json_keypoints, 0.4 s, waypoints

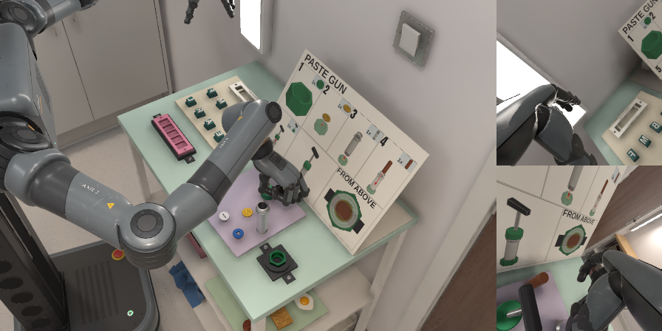R 584 -289 89, -13 -15 -98, 71 -70 1, 20, tips 17 21 108, 26 72 109, 6 44 75, -13 40 67. L 570 219 268, 0 0 -100, -100 0 0, 96, tips 17 13 122, 29 -106 123, 6 -107 125, -18 -107 121. Base. Camera 287 -934 1038, 21 61 -76, 95 -32 0
{"right": {"points": [600.0, -271.3, 206.9, 570.0, -275.3, 89.1, 598.6, -303.5, 89.6], "thumb": [17.3, 21.1, 108.2], "index": [26.2, 71.7, 109.2], "middle": [5.6, 43.7, 74.9], "ring": [-13.1, 40.1, 67.0]}, "left": {"points": [570.6, 219.5, 388.4, 512.4, 219.4, 268.4, 628.4, 219.5, 268.3], "thumb": [16.9, 12.7, 121.9], "index": [29.1, -106.0, 123.5], "middle": [5.6, -106.9, 124.6], "ring": [-18.0, -107.0, 121.0]}, "base": [0.0, 0.0, 0.000]}

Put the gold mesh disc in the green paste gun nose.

{"right": {"points": [570.4, -263.2, 238.6, 555.2, -250.3, 118.6, 563.1, -290.1, 120.1], "thumb": [17.3, 21.0, 107.9], "index": [26.2, 71.4, 109.2], "middle": [5.6, 43.8, 74.2], "ring": [-13.2, 40.1, 67.1]}, "left": {"points": [571.4, 218.6, 388.9, 513.2, 218.5, 268.9, 629.2, 218.6, 268.8]}, "base": [0.1, 0.0, 0.001]}
